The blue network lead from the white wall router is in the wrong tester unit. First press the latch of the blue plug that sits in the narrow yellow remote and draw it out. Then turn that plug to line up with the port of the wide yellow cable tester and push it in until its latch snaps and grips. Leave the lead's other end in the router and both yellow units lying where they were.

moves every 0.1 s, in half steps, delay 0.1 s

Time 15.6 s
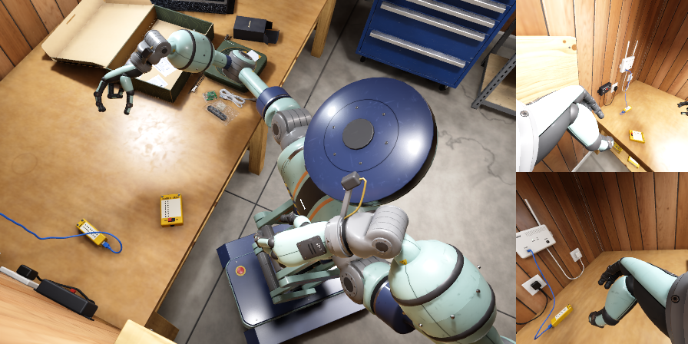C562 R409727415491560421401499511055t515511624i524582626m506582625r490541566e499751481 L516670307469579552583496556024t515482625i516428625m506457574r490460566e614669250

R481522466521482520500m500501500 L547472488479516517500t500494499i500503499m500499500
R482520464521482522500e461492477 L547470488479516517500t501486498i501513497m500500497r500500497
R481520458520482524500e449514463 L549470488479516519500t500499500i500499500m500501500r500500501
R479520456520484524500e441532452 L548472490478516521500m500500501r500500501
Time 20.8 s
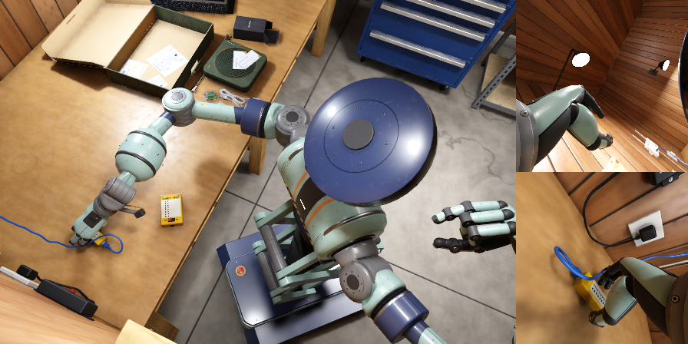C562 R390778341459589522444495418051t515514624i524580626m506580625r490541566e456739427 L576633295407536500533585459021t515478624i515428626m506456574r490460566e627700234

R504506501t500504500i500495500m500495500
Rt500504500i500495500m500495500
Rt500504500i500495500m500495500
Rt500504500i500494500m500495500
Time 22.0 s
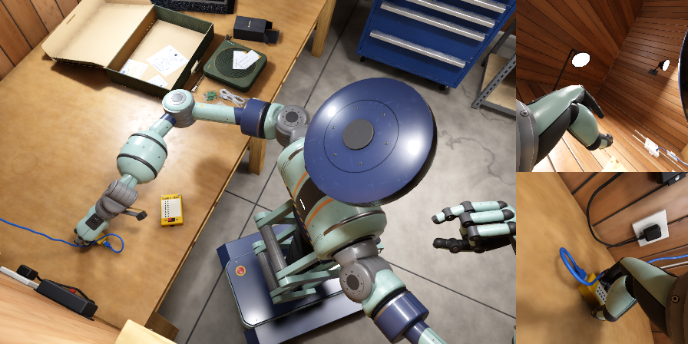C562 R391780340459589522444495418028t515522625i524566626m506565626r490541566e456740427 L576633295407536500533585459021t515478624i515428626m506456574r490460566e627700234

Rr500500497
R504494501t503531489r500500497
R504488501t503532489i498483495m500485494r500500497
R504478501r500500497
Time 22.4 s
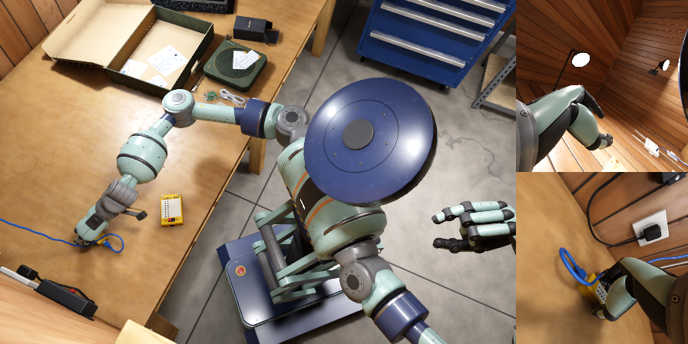C562 R391780340459589522444495418026t515524625i523565626m506565625r490541562e456740427 L576633295407536500533585459021t515478624i515428626m506456574r490460566e627700234

R506464503
R515452505498500498500t503533489i498482494m499484494r500501497
R529446509495502493500
R544444514492504488500
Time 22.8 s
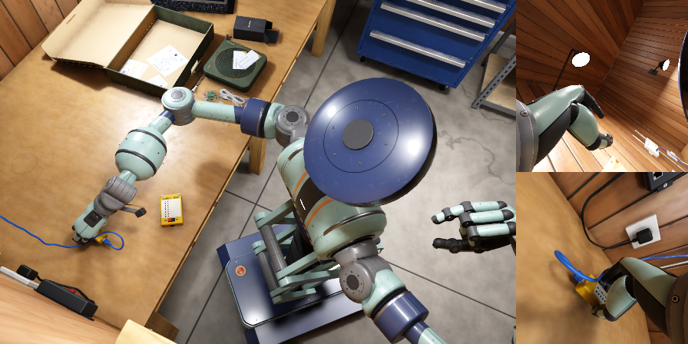C562 R391775341460589522444495418026t515524625i524565626m507565625r490541559e456737428 L576633295407536500533585459021t515478624i515428626m506456574r490460566e627700234

R562446519489504484500t504534488m498483493r500501499
R574448521487504482500
R577450523487504480500
R579450523485504479500
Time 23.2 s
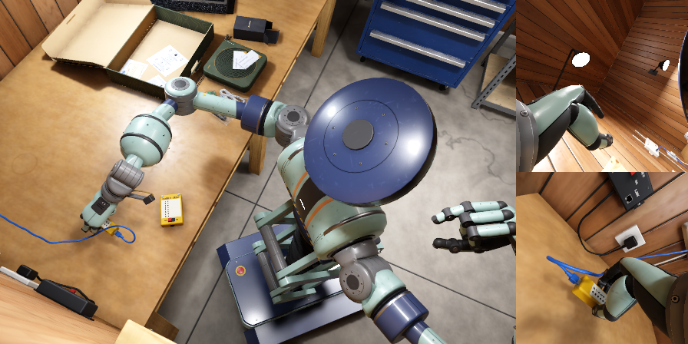C562 R404763344470594516441495419026t514524625i525564626m506565626r490542556e458732435 L576633295407536500533585459021t515478624i515428626m506456574r490460566e627700234

R581450524485504479500
R577454523487504480500
R567458522489504480500
R554466517490504484500
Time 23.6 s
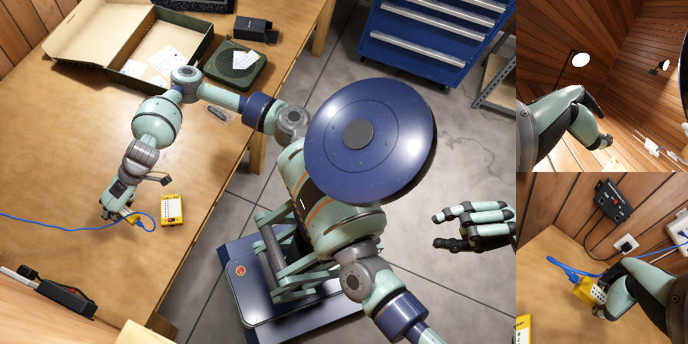C562 R421753348484598507438495422026t514524625i525564626m506565626r490542556e461729443 L576633295407536501533585459021t515478624i515428626m506456574r490460566e627700234

R539476511494502489500
R523486506495500493500
hold
hold
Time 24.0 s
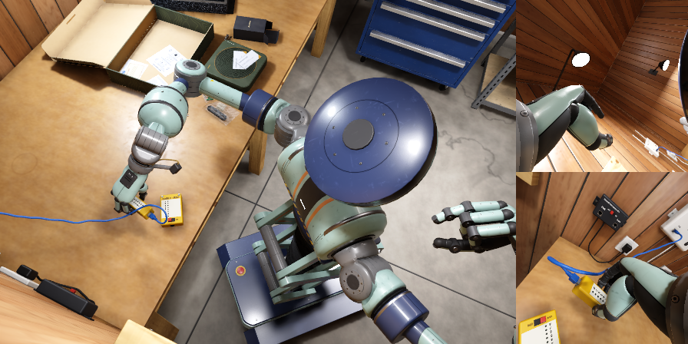C562 R429748351492600502437496423026t514524625i525564626m506565626r490542556e463727447 L576633295407536500533585459021t515478624i515428626m506456574r490460566e627700234

hold
R504498501
hold
Re497488493
Re502468500
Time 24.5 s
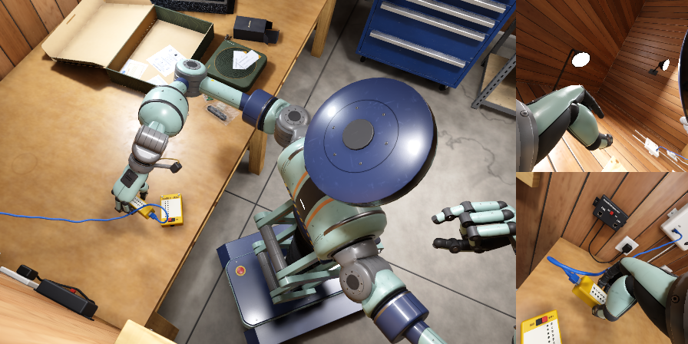C562 R430748351493600501437496423026t514524625i525564626m506565626r490542556e463728447 L576633295407536500533585459021t515478624i515428626m506456574r490460566e627700234

Re504460501
Re504460499
Re505458497
Re505458495
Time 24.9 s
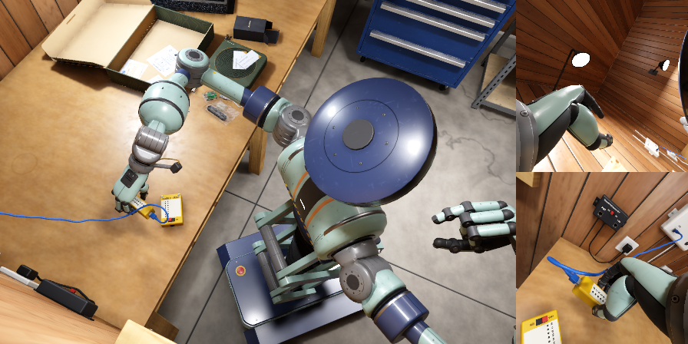C562 R430748351493600501437497423026t514524625i525564626m506565626r490542556e465719449 L576633295407536500533585459021t515478624i515428626m506456574r490460566e627700234

Re505458493
Re504460488
Re504460487
R504498503e506460487
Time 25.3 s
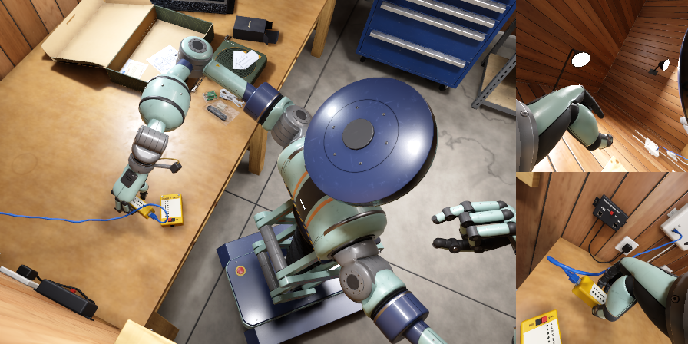C562 R430748351493600501437496423026t514524625i525564626m506565626r490542556e468709451 L576633295407536500533585459021t515478624i515428626m506456574r490460566e627700234

Re507458485
Re505458481
Re506456477
Re508456477
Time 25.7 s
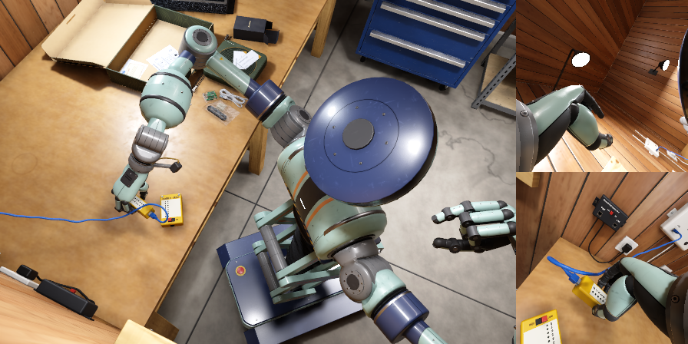C562 R430748351493600501437496423026t514524625i525564626m506565626r490542556e472700451 L576633295407536500533585459021t515478624i515428626m506456574r490460566e627700234

Re506462477
R502496502
R502498502
hold
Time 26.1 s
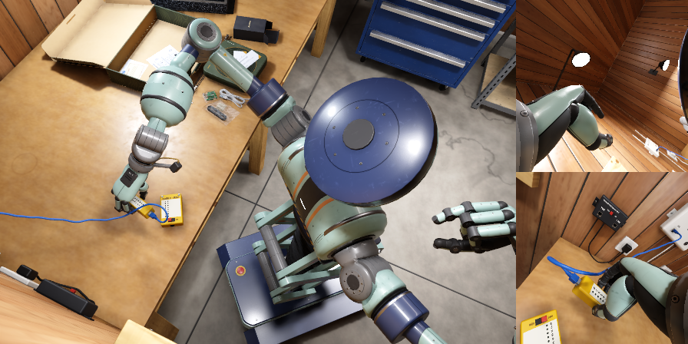C562 R430748351493600501437496423026t514524625i525564626m506565626r490542556e475692449 L576633295407536500533585459021t515478624i515428626m506456574r490460566e627700234

hold
hold
hold
L504502501
Re491504482 L504506501e491510492
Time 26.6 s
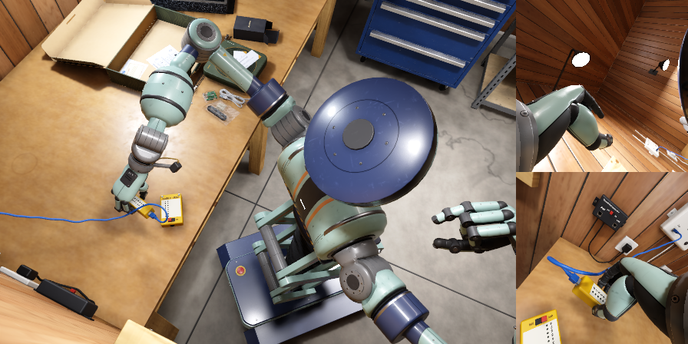C562 R430748351493600501437496423026t514524625i525564626m506565626r490542556e475692449 L576633295407536500533585459021t515478624i515428626m506456574r490460566e627700234

R504496501e493508483 L504510501e491516494
R504496501e493514483 L504514501e491520494
Re493518483 L504518503e491524494
Re493520483 L504522503e491528492
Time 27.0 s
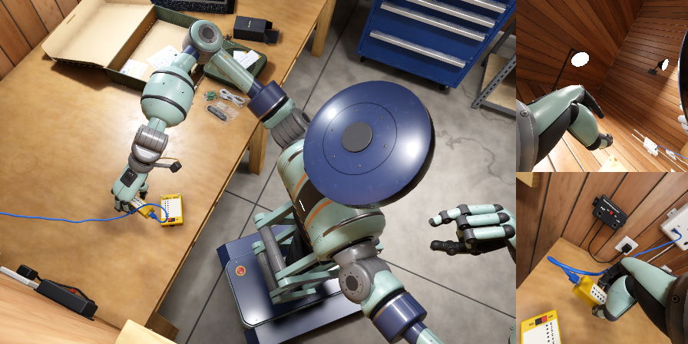C562 R430748351493600501437496423026t514524625i525564626m506565626r490542556e476693449 L576636295407536500533585459021t515478624i515428626m506456574r490460566e627702234

Re493524483 L502526500e491532492
Re493526483 L502530500e491534492
Re493528483 L504534501e491538492
R502496500e493530481 L504536501e491540492
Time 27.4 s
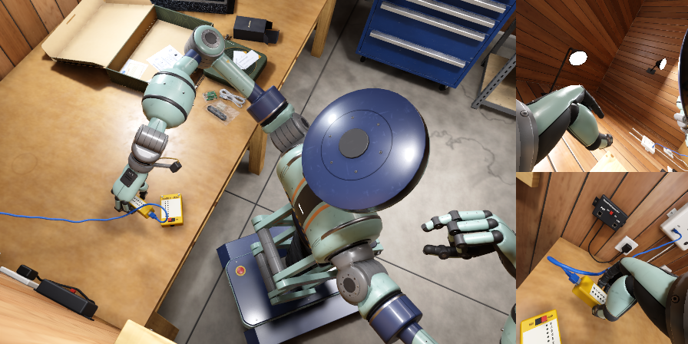C562 R430748351493600501437496423026t514524625i525564626m506565626r490542556e477698449 L576643295407536500533585459021t515478624i515428626m506456574r490460566e627708234

R502496502500502500500e493530481 L504538501e491544492
Re495530481 L504540501e491544492
Re493530481 L504542501e491544492
Re493532479 L504544501e489546490
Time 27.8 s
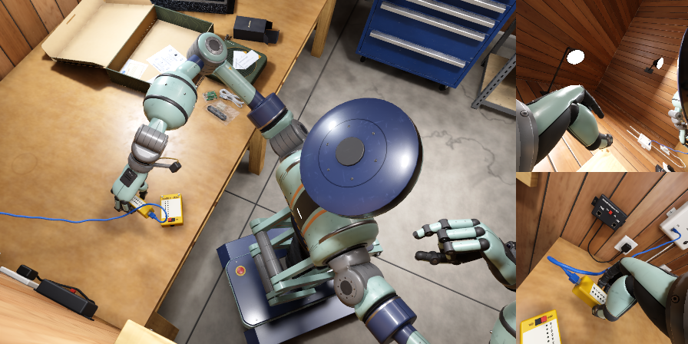C562 R430748351493600501436497423026t514524625i525564626m506565626r490542556e478703448 L576652295407536500533585459021t515478624i515428626m506456574r490460566e627717234

R502496500e493532479 L502544502e489546492
Re494534477 L502544502e491546492
Re494532477 L504542501e493546493
Re494532477 L504540501e491544492
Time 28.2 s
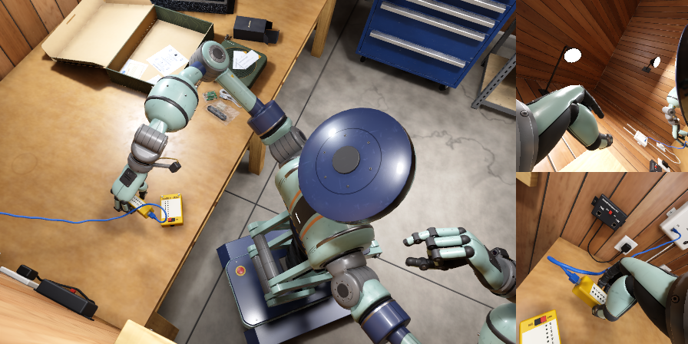C562 R430748351493600501436497423026t514524625i525564626m506565626r490542556e479710447 L576662295407536500533585459021t515478624i515428626m506456574r490460566e627727234

Re494532477 L504540501e491544494
Re494534477 L504538501e493544495
Re492534474 L504536503e492542497
R502498500e492532474 L502532502e492538497
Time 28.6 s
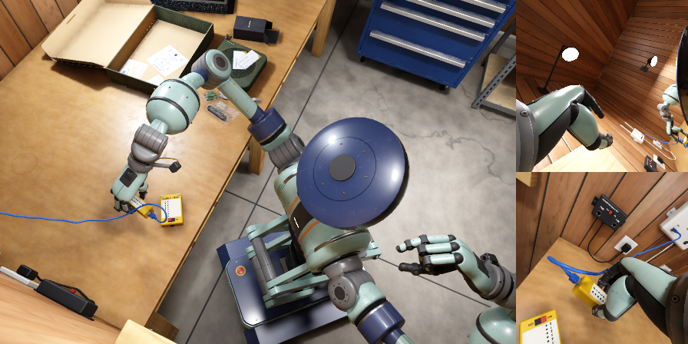C562 R430747351493600501436497423026t514524625i525564626m506565626r490542556e480716445 L576671295407536501533585459021t515478624i515428626m506456574r490460566e627736234

Re492528476 L502528500e493534495
Re491522478 L504526501e493530495
Re491518478 L504522501e491526492
R504500501e491516480 L504518501e491522492
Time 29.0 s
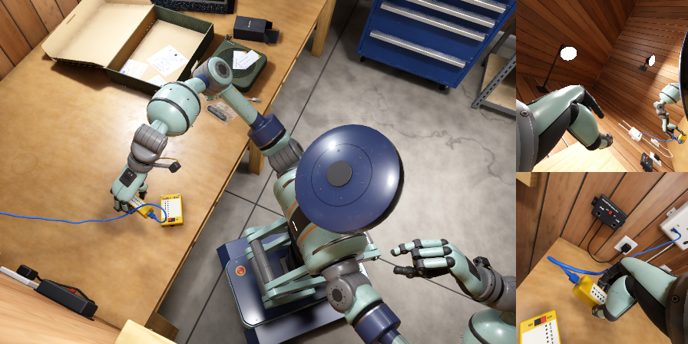C562 R430747351493600501436497423026t514524625i525564626m506565626r490542556e481721443 L576676295407536501533585459021t515478624i515428626m506456574r490460566e627743234

Re491514482 L502514500e491516492
L502510500e491512492
hold
hold
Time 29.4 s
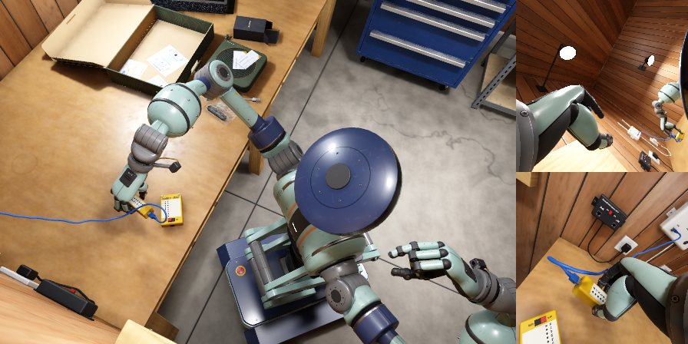C562 R430748351493600501436497423026t514524625i525564626m506565626r490542556e482723443 L576679295407536500533585459021t515478624i515428626m506456574r490460566e627746234

L505492517499502504500
L508484536498506510500
L512474561497510518500
L517468582496512522500
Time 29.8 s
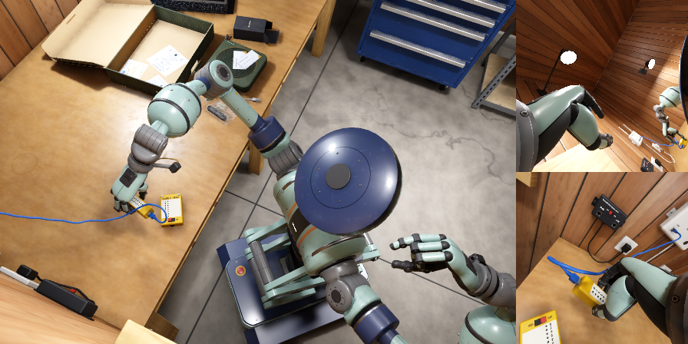C562 R430748351493600501436497423026t514524625i525564626m506565626r490542556e482723443 L576677299405532503528586458021t515478624i515428626m506456574r490460566e628745235

L522470595494516523500
L528476600490520523500
L532486601488522520500
L533496603486524520500
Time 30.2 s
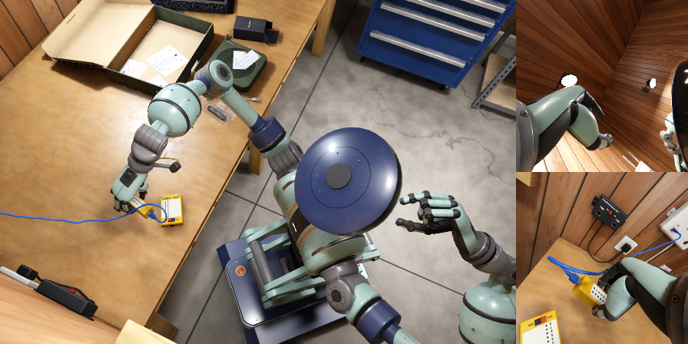C562 R430748351493600501436497423026t514524625i525564626m506565626r490542556e482723443 L581670320402517513508587451021t515478624i515428626m506456574r490460566e631739241

L540506602485526518500
L544516599483528517500
L547526591481528515500
L551532584482526513500e489486502
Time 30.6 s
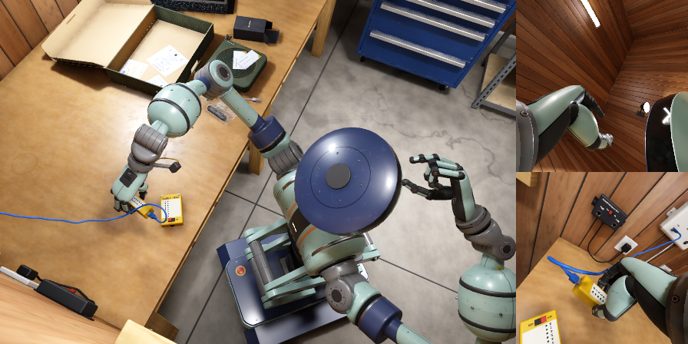C562 R430748351493600501436497423026t514524625i525564626m506565626r490542556e482723443 L588671340404508528490581443021t515478624i515428626m506456574r490460566e633735246

L553538572482526513500
L552542564482526511500
L556548552482526511500
L560552543482526511500
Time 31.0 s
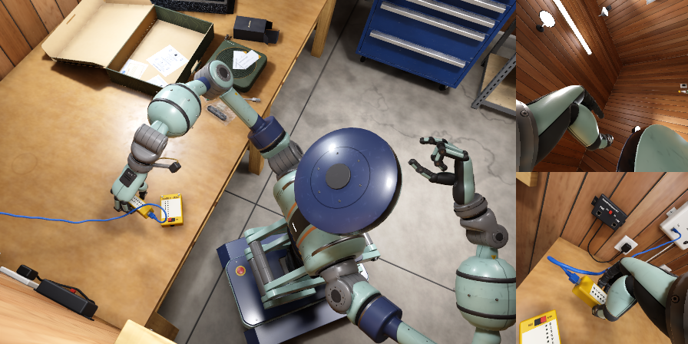C562 R430748351493600501436497423026t514524625i525564626m506565626r490542556e482724442 L600680358412504547469570436021t515478624i515428626m506456574r490460566e633733248

L562556531482526511500
L561558521482526509500
L562560506484524511500
L558556494486522512500
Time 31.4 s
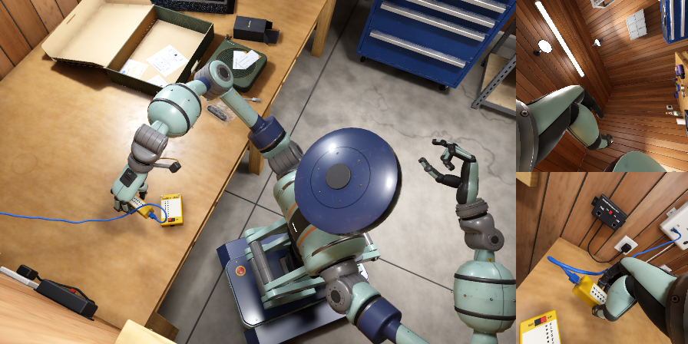C562 R430748351493600501436497423026t514524625i525564626m506565626r490542556e482724442 L613693364422504562451558435021t515478624i515428626m506456574r490460566e632735245

L545544487490516511500
L530528489493510507500
L517514497
L506504501
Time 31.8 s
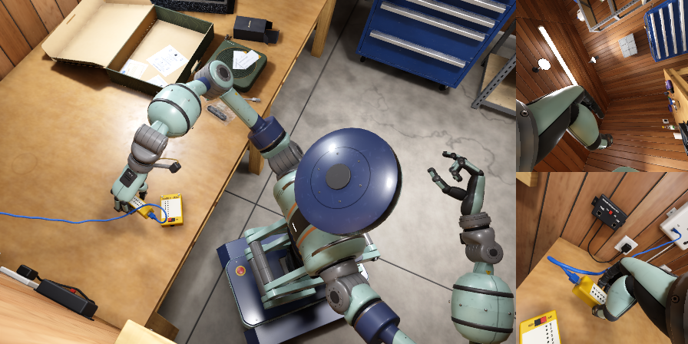C562 R430748351493600501436497423026t514524625i525564626m506565626r490542556e482724442 L621701362428503570441551437021t515478624i515428626m506456574r490460566e629738240

hold
hold
L507506493500502502500
L513514482499506506500
L519522461501506508500
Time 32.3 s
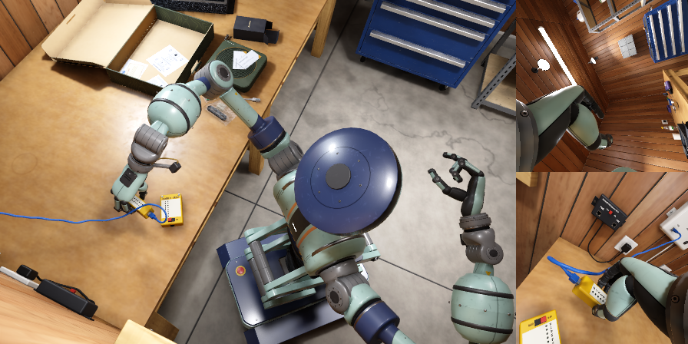C562 R430748351493600501436497423026t514524625i525564626m506565626r490542556e482724442 L622702362429503570440550437021t515478624i515428626m506456574r490460566e628739239

L516526444504506511500
L506522430508502512500
L494514426511498510500
L480506426513494506500
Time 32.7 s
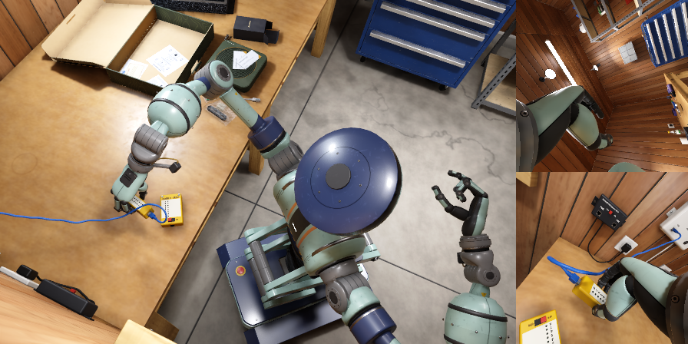C562 R430748351493600501436497423026t514524625i525564626m506565626r490542556e482724442 L624706350432496573434547441021t515478624i515428626m506456574r490460566e623750230

L470498426516490503500
L464494427519488497500
L459492430519488495500
L453492429519486493500
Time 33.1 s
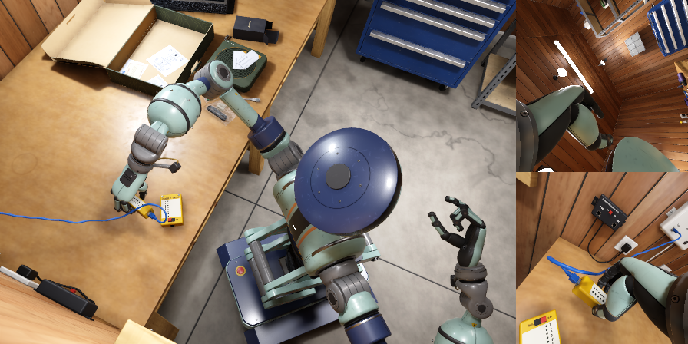C562 R430748351493600501436497423026t514524625i525564626m506565626r490542556e482724443 L618706333428486568436552443021t515478624i515428626m506456574r490460566e618768223

L449494429520486489500
L449496429520488487500
L447498428519488485500
L446502426519488483500
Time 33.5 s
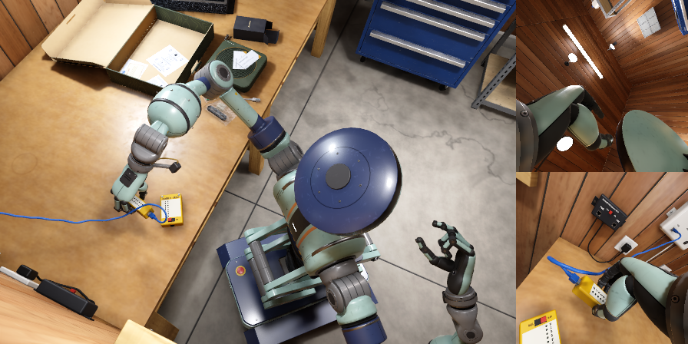C562 R430748351493600501436497423026t514524625i525564626m506565626r490542556e482724443 L606705317421482559445565447021t515478624i515428626m506456574r490460566e614785221

L444506424521490483500
L444512424521492481500e474574510
L446518426522492479500e472570511
L447524428522494479500e477576518
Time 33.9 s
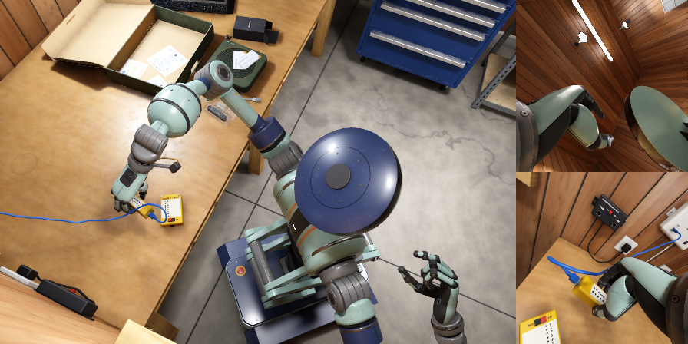C562 R430748351493600501436497423026t514524625i525564626m506565626r490542556e482724443 L593707300415484551458578454021t515478624i515428626m506456574r490460566e611800223

L447530428522496477500e485578528
L445536428522498475500e488580533
L445544428522500475500e489580539
L447552430524504476500e490582547
